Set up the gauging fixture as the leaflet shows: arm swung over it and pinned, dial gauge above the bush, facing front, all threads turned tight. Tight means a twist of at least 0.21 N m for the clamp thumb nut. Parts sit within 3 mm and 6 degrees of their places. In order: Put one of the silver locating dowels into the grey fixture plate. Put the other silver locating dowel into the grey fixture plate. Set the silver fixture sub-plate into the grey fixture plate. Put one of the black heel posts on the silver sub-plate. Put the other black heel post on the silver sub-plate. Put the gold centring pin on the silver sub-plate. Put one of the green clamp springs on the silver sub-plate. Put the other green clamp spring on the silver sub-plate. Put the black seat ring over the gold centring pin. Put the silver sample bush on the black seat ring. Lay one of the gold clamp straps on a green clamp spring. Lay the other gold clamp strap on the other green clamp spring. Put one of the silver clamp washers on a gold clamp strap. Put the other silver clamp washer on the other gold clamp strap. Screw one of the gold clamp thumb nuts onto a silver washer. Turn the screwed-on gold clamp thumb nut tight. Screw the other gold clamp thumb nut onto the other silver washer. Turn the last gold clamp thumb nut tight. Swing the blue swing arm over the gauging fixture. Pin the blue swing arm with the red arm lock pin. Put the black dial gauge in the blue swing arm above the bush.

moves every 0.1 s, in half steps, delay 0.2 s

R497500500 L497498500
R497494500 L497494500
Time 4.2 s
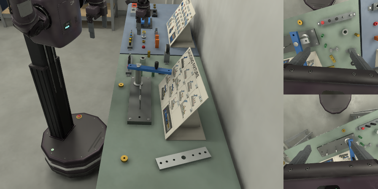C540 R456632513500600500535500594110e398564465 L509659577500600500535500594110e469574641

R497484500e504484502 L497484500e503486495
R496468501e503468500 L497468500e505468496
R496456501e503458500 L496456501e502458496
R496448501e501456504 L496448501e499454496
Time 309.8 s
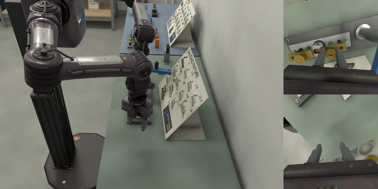C540 R502685414500600500586500448050e439596383 L506702503500600500519500598027e496609571

hold
hold
hold
L498500501500550500500e504482492
L498500501500598500500
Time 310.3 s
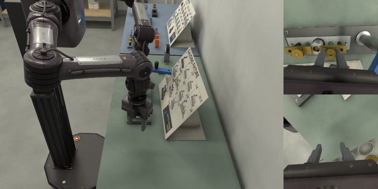C540 R502685413500600500586500448050e439596383 L506702503500600500514500599027e496609571

L498500501500614500500e505468488
L498500501500616500500
L498500501500616500500e504466483
L498500501500616500500
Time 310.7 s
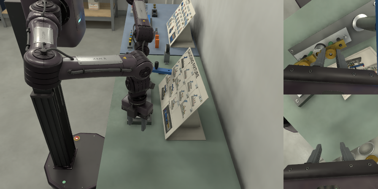C540 R502685414500600500586500448050e439595383 L506702503500600500574500567027e497603569

L498500501500616500500e502460480
L498500501500614500500
L498500501500616500500
L497500503500616500500e499462477
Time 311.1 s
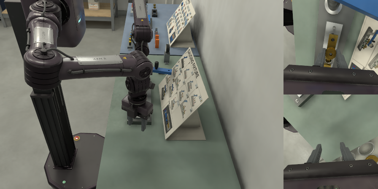C540 R502685414500600500586500448050e439596383 L507702503500600500599500485027e498594565

L497500503500614500500
L497500503500616500500
L497500503500616500500e493464470
L497500503500616500500
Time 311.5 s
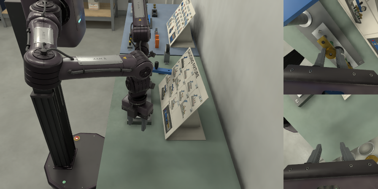C540 R502685413500600500586500448050e439596383 L507702503500600500552500414027e498586561

L497500503500616500500e496486483
L497500503500614500500e500502497
L497500503500614500500e500504497
L495500504500616500500e500506497
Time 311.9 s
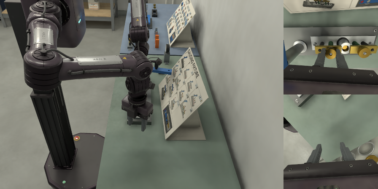C540 R502685413500600500586500448050e439596383 L507702502500600500467500406027e497582557

L495500504500616500500e500506497
L498500504500616500500e499500496
L498500504500616500500e500504497
L498500504500614500500e500504497
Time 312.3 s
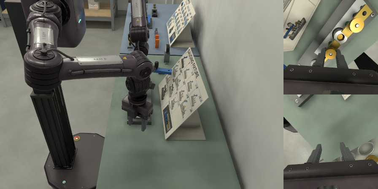C540 R502685413500600500586500448050e439596383 L507702502500600500406500466027e497581557

L498500504500614500500e500504497
L498500504500616500500e500504497
L498500504500616500500e499502493
L498500504500608500511
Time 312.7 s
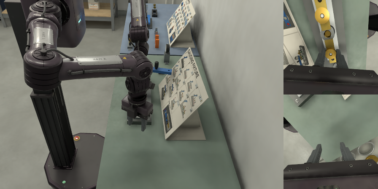C540 R502685413500600500586500448050e439596383 L506702502500600500414500550027e497582557

L498500504500566500500
L498500504502522499500
L500500503500504500500
L498498501500492500500
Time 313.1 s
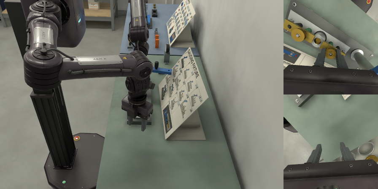C540 R502685413500600500586500448050e439596383 L506703503500600500459500591037e496579555

L498498501500450500500
L497498500500406500500
L498498501500388500500
L497498503500384500500
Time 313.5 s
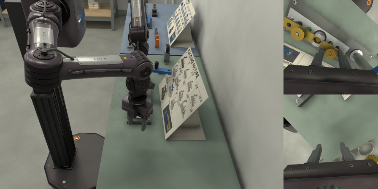C540 R502685413500600500586500448050e439596383 L507702503500600500438500578038e497583558

L498498504500384500500
L500500503502384499500
L498500501502384499500
L496498501499384498500
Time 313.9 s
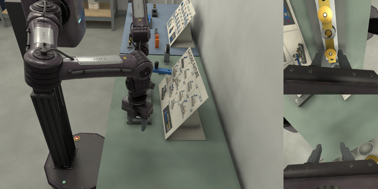C540 R502685414500600500586500448050e439596383 L507702503500600500400500502038e498591564

L497498503499384498500
L497500503500384500500
L498500501500384500500
L498498501500386500500e497528505
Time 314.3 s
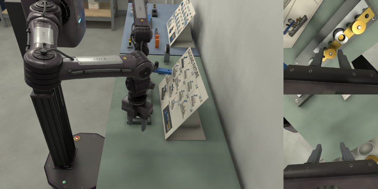C540 R502685413500600500586500448050e439596383 L507702503500600500436500423038e498600568

L498498501500386500500
L498500501500384500500
L497500503500384500500e497514500
L497498503500384500500e501500494
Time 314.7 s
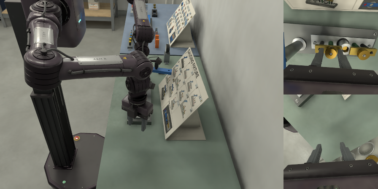C540 R502685413500600500586500448050e439596383 L507702502500600500518500402038e497607571

L497498503500384500500e501500494
L497498503500384500500e501498494
L497498503500384500500e501500494
L497500503500384500500e501498494
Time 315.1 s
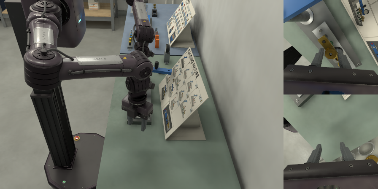C540 R502685413500600500586500448050e439596383 L507702503500600500588500452038e497607571

L497500503500384500500e501500494
L498498501500384500500e501500494
L498498501500384500500e499506498
L498498501500384500462e499504498
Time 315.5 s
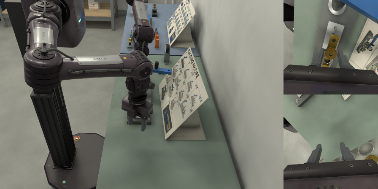C540 R502685413500600500586500448050e439596383 L507703503500600500593500537038e497607571

L497498503500384500500
L497498503500392500500e496520501
L497500503500432500500
hold
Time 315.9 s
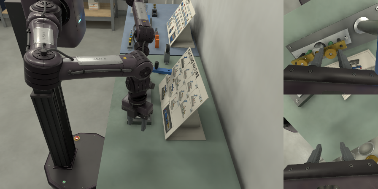C540 R502685413500600500586500448050e439596383 L506702502500600500530500595030e496610571

hold
hold
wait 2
L498500501500550500500
L498500501500598500500
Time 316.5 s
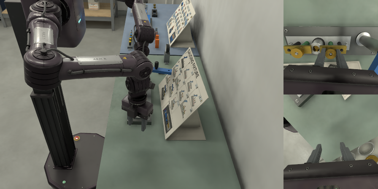C540 R502685413500600500586500448050e439596383 L506702502500600500511500599027e496610571

L498500501498614501500e507468489
L498500501498616501500
L498500501500616500500
L498500501500616500500e505466481
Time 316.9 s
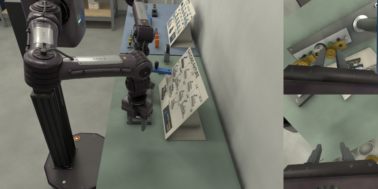C540 R502685414500600500586500448050e439596383 L507702503500600500572500569027e497604569

L498500501498616501500
L497500503500616500500
L497500503500616500500e500464479
L497500503500618500500
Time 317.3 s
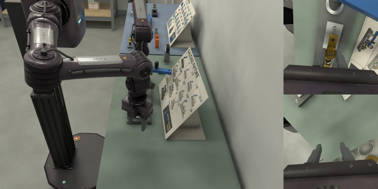C540 R502685414500600500586500448050e439596383 L507702503500600500599500488027e498597567

L497500503500616500500e498460473
L497500503500616500500
L497500503500616500500
L497500503500616500500
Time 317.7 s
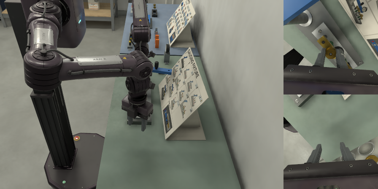C540 R502684413500600500586500448050e439595383 L507702503500600500553500416027e498588561

L497500503500616500500
L497500503500616500500e495484481
L497500503500616500500e498500491
L497500503500616500500e500506497
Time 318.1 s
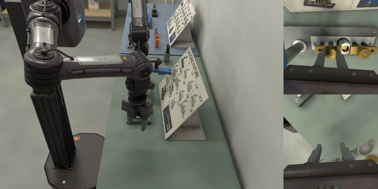C540 R502685413500600500586500448050e439596383 L507702502500600500468500405027e497582557

L498500504500616500500e500506497
L498500504500616500500e500506497
L498500504500616500500e501506502
L498500504500616500500e500504497
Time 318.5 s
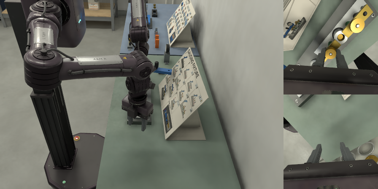C540 R502685413500600500586500448050e439596383 L507703502500600500406500465027e497582557

L498500504500616500500e499502493
L498500504500616500500e500504497
L498500504500616500500
L498500504500608500511
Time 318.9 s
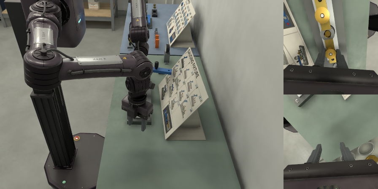C540 R502685413500600500586500448050e439596383 L507703502500600500413500550027e497582557

L498500504500566500500
L498500504500522500500
hold
L498500504500500500500
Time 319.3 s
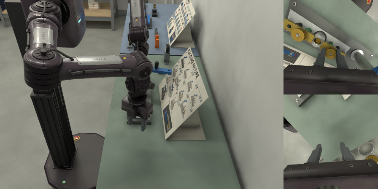C540 R502685413500600500586500448050e439596383 L506703502500600500459500591027e495578554

hold
L497498500500492500500
L499498498500450500500
L498498501500406500500
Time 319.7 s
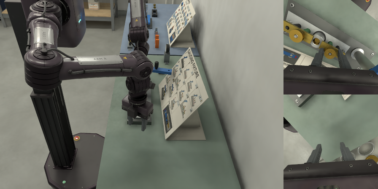C540 R502685414500600500586500448050e439596383 L507703503500600500459500591038e496578554

L498498504500388500500
L498500504502384499500
L497500503502384499500
L497498500499384498500
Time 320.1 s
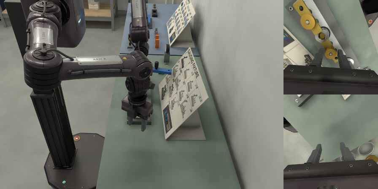C540 R502685413500600500586500448050e439596383 L507703503500600500410500544038e498586560

L498498501499384498500
L497500503500386500500
L497500503500384500500
L498498501500384500500
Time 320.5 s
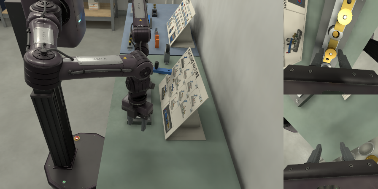C540 R502685413500600500586500448050e439596383 L507703503500600500409500458038e498595566

L498498501500384500500
L497500503500384500500
L497500503500384500500e495532507
L497498503500384500500
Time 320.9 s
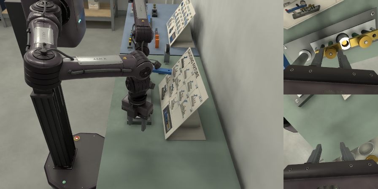C540 R502685413500600500586500448050e439596383 L507703503500600500475500403038e497604569

L497498503500384500500e497518500
L498500501500384500500e499508496
L498498501500386500500e501500492
L497498503500384500500e501502494
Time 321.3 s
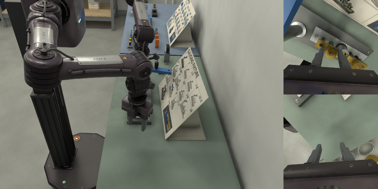C540 R502685414500600500586500448050e439596383 L507703503500600500559500420038e497608571

L497498503500384500500e501498494
L497500503500384500500e501498494
L498500501500384500500e501498494
L497500503500384500500e501500494
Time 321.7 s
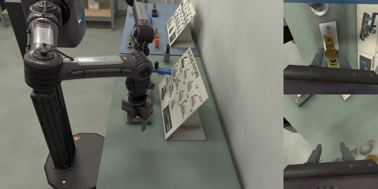C540 R502684413500600500586500448050e439596383 L507703503500600500600500495038e497607571

L498498501500384500500e499504498
L498498501500384500462
L497498503500384500500e496518501
L497498503500392500500e499504498
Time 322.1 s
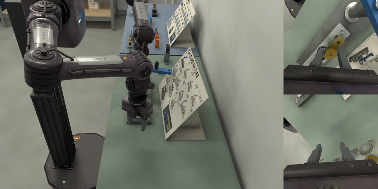C540 R502685413500600500586500448050e439596383 L507703502500600500567500574038e496609571

L498498504500434500500
L497500503500478500500
hold
hold
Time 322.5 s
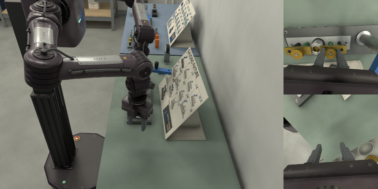C540 R502685413500600500586500448050e439596383 L507703502500600500511500599028e496610571

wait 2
L497500503500548500500
L497500503500598500500e507472489
L497500503500616500500
L498500501500616500500
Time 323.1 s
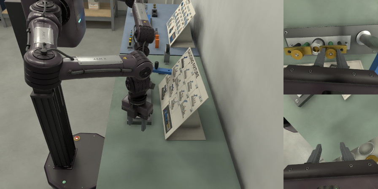C540 R502685414500600500586500448050e439596383 L507703502500600500535500594028e497607570

L498500501500616500500e504466483
L498500501500616500500
L498500501500616500500
L497500500500616500500e502462475
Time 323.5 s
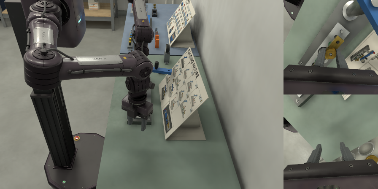C540 R502684414500600500586500448050e439596383 L507703503500600500595500532027e498600568

L497500500500616500500
L496500501500616500500
L496500501500616500500e498462476
L496500501500616500500
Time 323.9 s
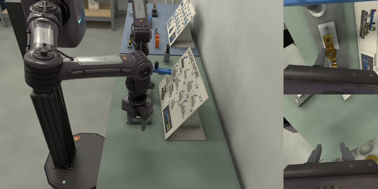C540 R502685414500600500586500448050e439596383 L507703503500600500585500447027e498592564

L496500501500616500500
L496500501500616500500
L495500504500616500500e494476477
L495500504500616500500e497492487
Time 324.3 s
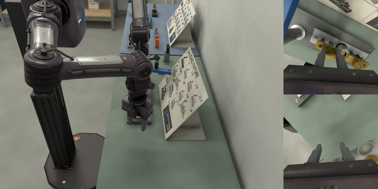C540 R502685413500600500586500448050e439596383 L507703502500600500512500401027e497583558

L495500504500616500500e500506497
L495500504500616500500e500506497
L495500504500616500500e500504497
L495500504500616500500e500504497
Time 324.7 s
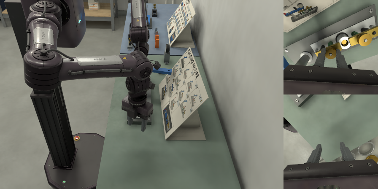C540 R502685413500600500586500448050e439596383 L507703502500600500431500428027e497582557

L497500505500616500500e501506502
L497500505500616500500e500504497
L498500504500616500500e500504497
L498500504500616500500e499498496
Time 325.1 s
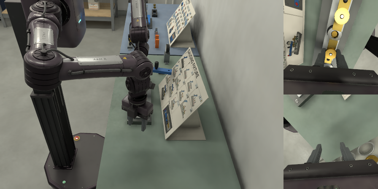C540 R502685413500600500586500448050e439596383 L507703502500600500400500508027e497582557

L498500504500616500500e499498496
L498500504500608500511
L498500504500566500500
L498500504500522500500
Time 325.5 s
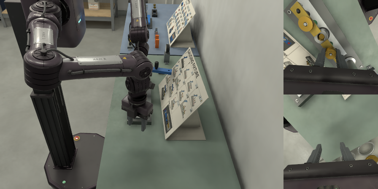C540 R502685413500600500586500448050e439596383 L506703502500600500442500582027e496580555

hold
L500498503499492498500
L498498501499454498500
L497498500500412500500
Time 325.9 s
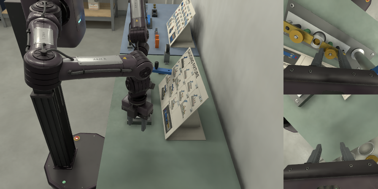C540 R502685414500600500586500448050e439596383 L506703503500600500459500591038e496580555

L498498501500394500500
L498498504500392500500
L497500503500390500500
L498500501500390500500
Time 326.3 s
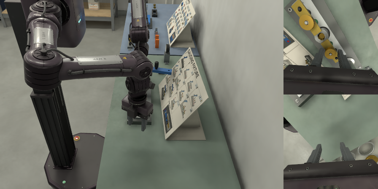C540 R502685413500600500586500448050e439596383 L506703503500600500412500548038e498587561

L498498501500390500500
L497498503500392500500
L497500503500392500500
L498500501502390499500
